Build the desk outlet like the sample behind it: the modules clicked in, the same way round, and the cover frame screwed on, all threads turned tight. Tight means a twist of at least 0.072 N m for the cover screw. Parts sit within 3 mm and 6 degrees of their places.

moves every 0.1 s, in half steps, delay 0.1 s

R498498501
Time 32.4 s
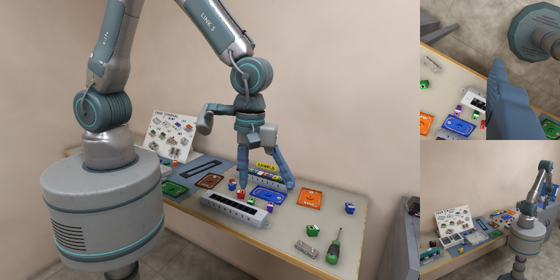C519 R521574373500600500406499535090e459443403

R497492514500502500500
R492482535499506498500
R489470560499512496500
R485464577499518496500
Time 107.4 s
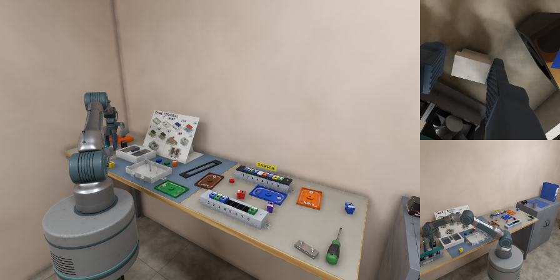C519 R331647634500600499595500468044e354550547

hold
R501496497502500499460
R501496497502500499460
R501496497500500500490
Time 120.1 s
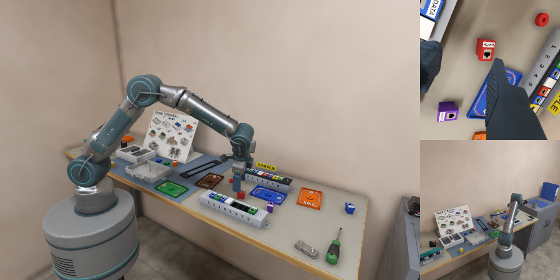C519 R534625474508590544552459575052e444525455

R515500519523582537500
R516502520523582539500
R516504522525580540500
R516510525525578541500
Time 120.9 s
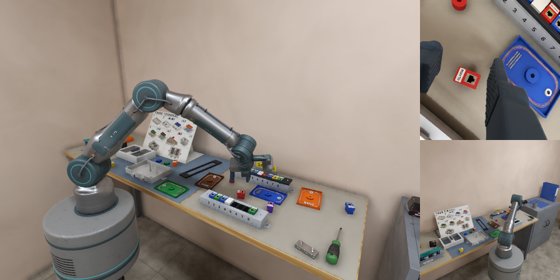C519 R541631483516579559597499475052e449530454

R498506500
hold
hold
hold
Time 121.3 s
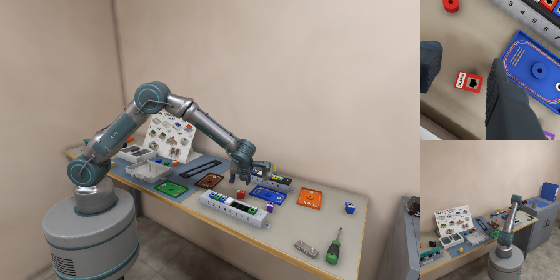C519 R541633483517579559596500472052e449530454

R498496499
hold
R495494497
hold
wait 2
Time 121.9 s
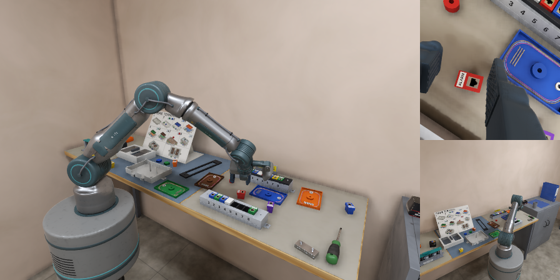C519 R541632483517579559596500472052e449530454

R499512498502502501500
R501528498
R501546498
R501552498
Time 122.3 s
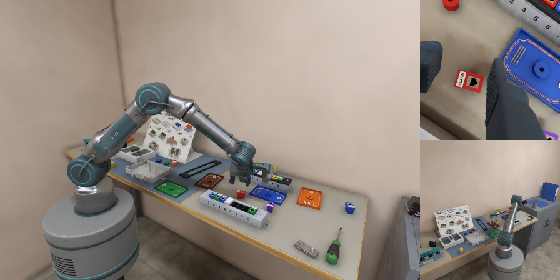C519 R541636482517579559596501471052e452533453

R499544498
R498530499500502500492
R494510500
R490502501
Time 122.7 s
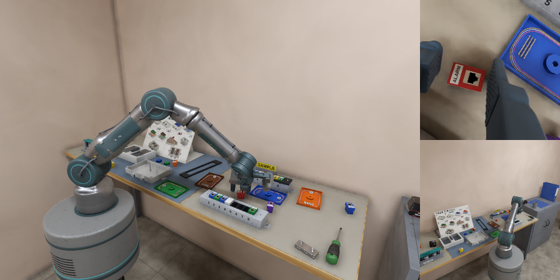C519 R541645482518579559596501471049e454536453

hold
hold
hold
R498496499500498500460
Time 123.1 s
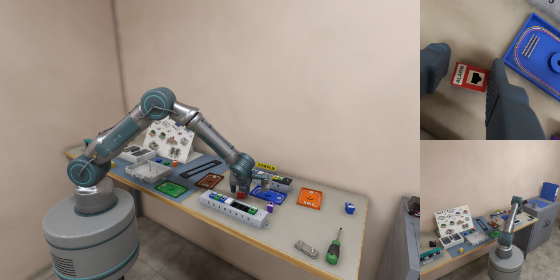C519 R540645482518579559596501470044e454535453

R498496499500498500460
R498496499500500500490
R498498501500502500490
R498496501500500500490
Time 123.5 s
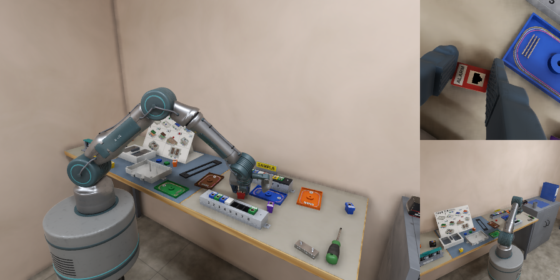C519 R540645482517579559596501471036e454535453

hold
hold
R498498499
hold
hold
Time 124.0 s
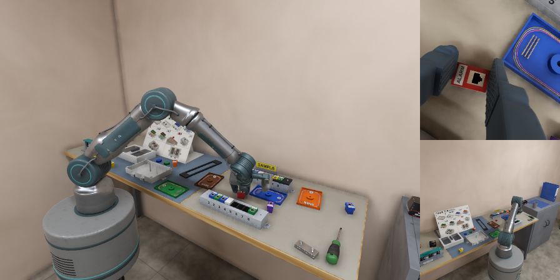C519 R541645483517579559596501471036e454535453

hold
R498476499
R497452497499498498500
R494432494494490494500
R491428490485476490500
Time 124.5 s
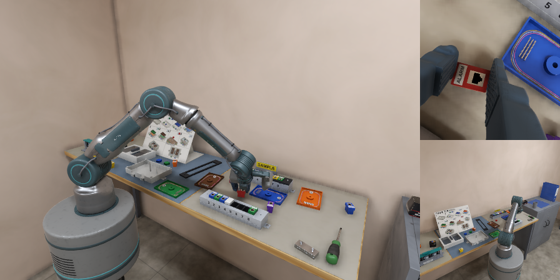C519 R540637482517579558596499474036e451532454

R490438486471454483500
R489452482461436477500
R487464479459424476500
R484470474458422478500
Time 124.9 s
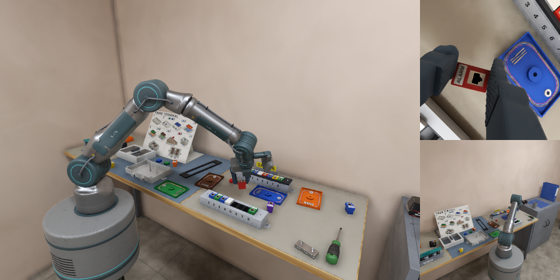C519 R539628479510588546598484509036e447528457

R484476473460420479500
R484478471463418480500
R484482472464416483500
R485484472463416485500
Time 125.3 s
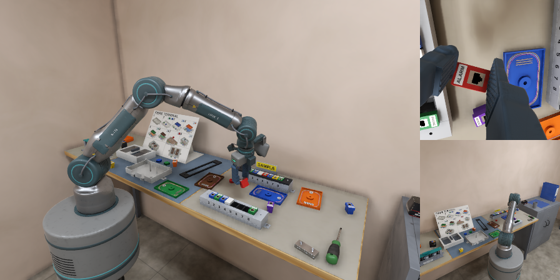C519 R536623473503598521567483572036e445525461

R486488472465416488500
R486490471466416491500
R485492472466414493500
R485492471467414495500
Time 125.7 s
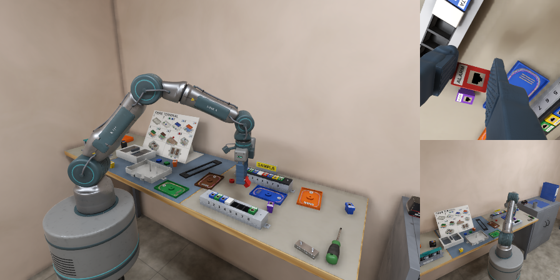C519 R534622468504600498512501599036e441522465

R487492471468414498500
R487494471468414501500
R487496473467414502500
R486498474466414505500
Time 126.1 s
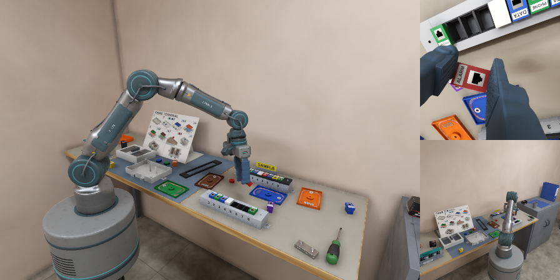C519 R531621463510598483459520589036e437519467

R487496474467414506500
R487498472465416508500
R487498471464416509500
R486498473464416510500
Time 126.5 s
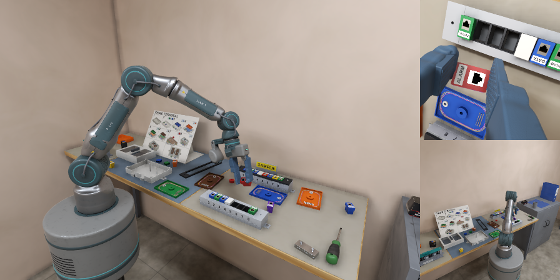C519 R529621457521593469416533542036e431515468

R488498475464416513500
R487502473464418513500
R488506471462418514500
R486510472460418514500
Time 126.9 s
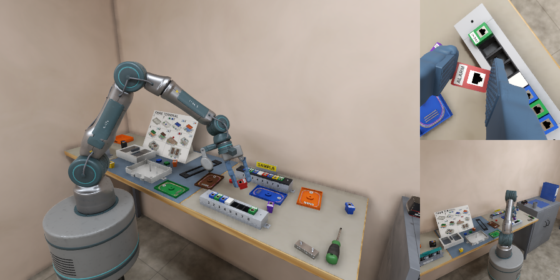C519 R527622452534587463406528478036e426512467

R486516475459420515500
R489524477461424514500
R491532483471444511500
R494534492482466506500
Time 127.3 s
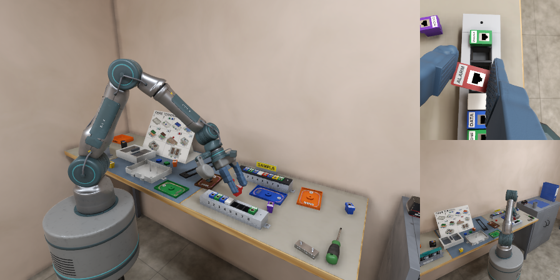C519 R525626447547580463432506426036e424511466

R496524498491484502500
R497508500
hold
hold
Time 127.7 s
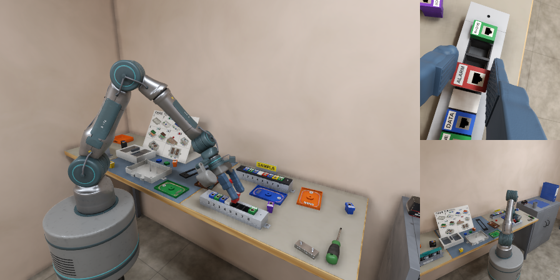C519 R525631447549579464441500419036e425512466

R496500498500502500500
R496506498500504500500
R496510498
R497514500
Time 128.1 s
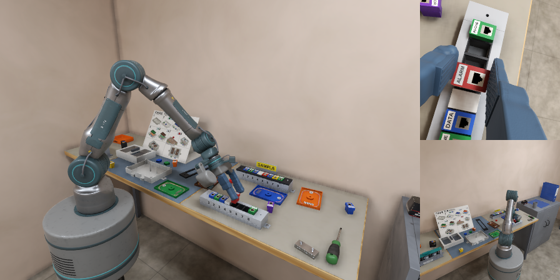C519 R524632447548579463439500421036e426513466

R497514500
R497514500
R497512500
R499510498
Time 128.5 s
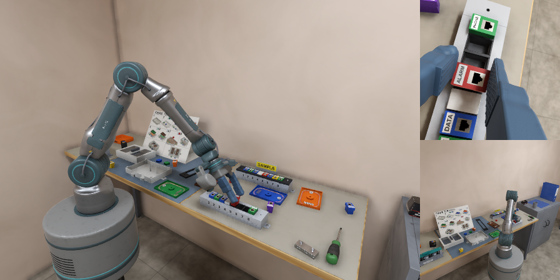C519 R524635447548579463439500421036e429514466

R499506498
R499502498
hold
hold
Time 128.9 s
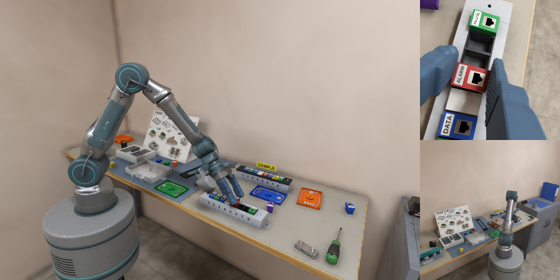C519 R524637447548579463439500420036e429514466

R499500498499500498511
hold
hold
R496496498
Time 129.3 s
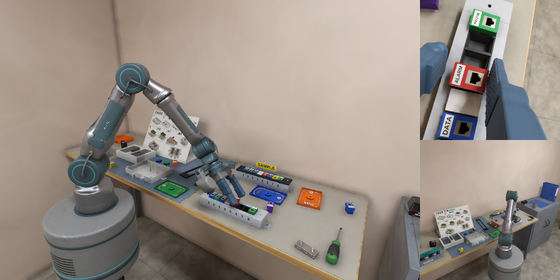C519 R525637447549579463439500420048e430514466

R496492498
R496478498503502500500
R495466496502502503505
R492468496510502513500
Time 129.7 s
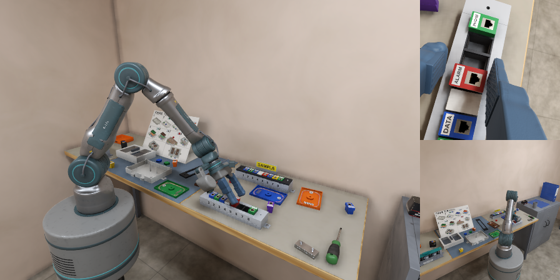C519 R524633447547580463439500421053e427513466

R493482498516500523500
R497490502522500528500
R495496507526500533500
R492502509532500541500
